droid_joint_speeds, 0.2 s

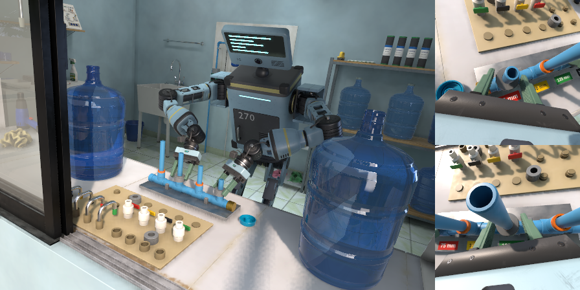R joints 105 30 -105 99 34 -58 82, 611 -105 88, 66 11 -74, 16 -99 0, 55. L joints 107 34 -108 98 41 -41 63, 608 96 88, 59 -32 -74, -47 -88 0, 55. Torso joints 429. Base. Camera 1599 603 608, -84 -46 -29, -50 86 10

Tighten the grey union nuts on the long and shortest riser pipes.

[0.30, 0.30, -0.33, -0.03, 0.49, 1.23, -1.26, 0.50, 0.02, 0.01, 0.01, 0.02, 0.01, -0.01, 0.00, 0.50, -0.007, 0.000, 0.000, 0.00]
